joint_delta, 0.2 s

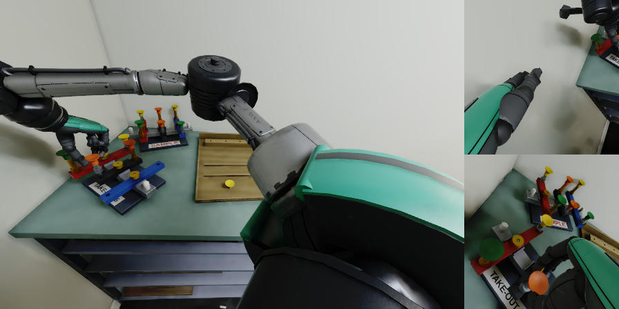R joints 115 25 -104 81 75 -99 114, 594 -146 1013, -2 6 -100, 47 -88 -6, 26, tips 15 25 124, 24 65 126, 6 66 126, -10 43 56, -22 42 51. L joints 121 51 -68 125 89 -104 71, 392 126 1190, 0 1 -100, -100 0 0, 29, tips 55 -104 74, 27 -143 97, 4 -154 102, -18 -145 97, -39 -121 88. Torso joints 237. Base. Head -55 31. Camera 111 -74 1305, 41 -70 -58, -81 -57 11

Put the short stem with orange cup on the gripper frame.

R495500499502497503504485t501511497i499494498m500496498r500499500l500500501 L500500500500500500500501t500500500i500501501m500501501r500500500l499498497 B500500500
